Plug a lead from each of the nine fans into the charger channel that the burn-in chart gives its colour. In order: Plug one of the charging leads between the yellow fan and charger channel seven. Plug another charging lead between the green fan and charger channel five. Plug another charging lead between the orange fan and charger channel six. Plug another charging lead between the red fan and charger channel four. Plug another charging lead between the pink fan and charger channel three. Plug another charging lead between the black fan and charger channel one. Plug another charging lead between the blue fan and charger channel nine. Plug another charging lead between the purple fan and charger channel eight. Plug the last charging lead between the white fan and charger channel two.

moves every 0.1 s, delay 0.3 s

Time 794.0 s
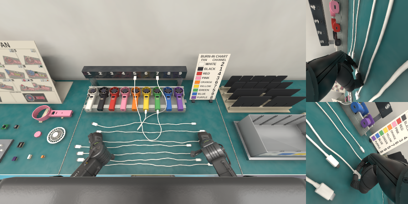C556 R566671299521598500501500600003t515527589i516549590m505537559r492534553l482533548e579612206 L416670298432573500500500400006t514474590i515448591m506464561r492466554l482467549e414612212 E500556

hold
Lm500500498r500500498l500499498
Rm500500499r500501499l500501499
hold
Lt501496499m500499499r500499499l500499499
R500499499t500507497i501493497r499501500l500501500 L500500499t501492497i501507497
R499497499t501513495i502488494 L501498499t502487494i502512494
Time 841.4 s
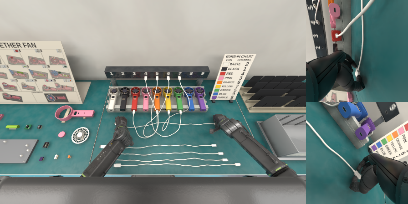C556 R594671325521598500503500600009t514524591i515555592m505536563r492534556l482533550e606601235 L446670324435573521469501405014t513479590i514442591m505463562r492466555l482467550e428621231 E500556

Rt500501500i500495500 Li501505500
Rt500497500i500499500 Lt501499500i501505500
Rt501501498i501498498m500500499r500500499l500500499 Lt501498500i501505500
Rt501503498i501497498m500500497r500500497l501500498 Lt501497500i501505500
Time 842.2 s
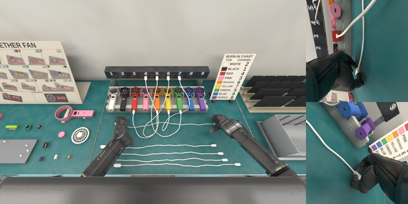C556 R594671325521598500503500600003t515527590i516549591m505537561r492534554l482533549e606601235 L446670325435573522469501405006t514474590i515447592m505463562r492466555l482467550e428621231 E500556

Rm500500498 Lt501497499i501504499l501500498
Rr500501499l500501499 Lm500500497r500500498l500500498
Ri500498499 Lr500500498l500500498
Lm500500497r500500498l500500498
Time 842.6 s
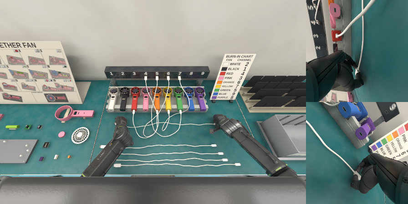C556 R594671325521598500503500600003t515527590i515548591m505537558r492533552l482533547e606601235 L446670324435573522469501405005t514474590i515448591m505463560r492466553l482467548e428621231 E500556

hold
Rt500502499 Lm500500498r500499498l500499498
Rt500501500i500499500
Rt500499500i500501500
Rt500498500i500502500
Rt500498500i500502500
Rt500497500i500503500
Rt500495500i499507500m500500501r500500501l500500501
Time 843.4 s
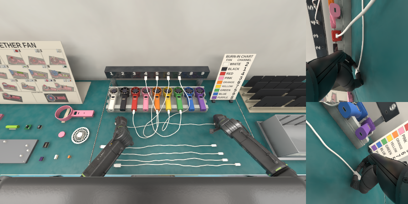C556 R594671325521598500503500600004t514526591i515549592m505537557r492534551l482534546e606601235 L446670324435573522469501405005t514473590i515448591m505463555r492465549l482466544e428621231 E500556

Rt500498500i499508500m500500503r500500502l500499502
Ri499507500m500500504r500500503l500499502
Ri500502500m500500504r500500502l500499502
Ri500499500r500500502
Rm500500502l500500501
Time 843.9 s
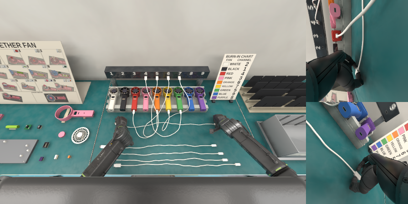C556 R594671325521598500503500600012t514522591i515555591m505536558r492534552l482534547e606601235 L446670324435573522469501405005t514473590i515448591m505463555r492465549l482466544e428621231 E500556

Rl500500501
R499498499r500500501
R499497499
R500494499
R500491499
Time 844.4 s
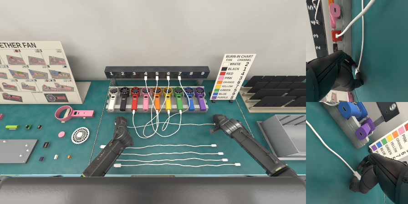C556 R594671325521598500503500600011t514522591i514557591m505536562r492534555l482533549e606601235 L446670324435573522469501405005t514473590i515448591m505463555r492465549l482466544e428621231 E500556

R500487498
R501485497
R502486496
R503489495
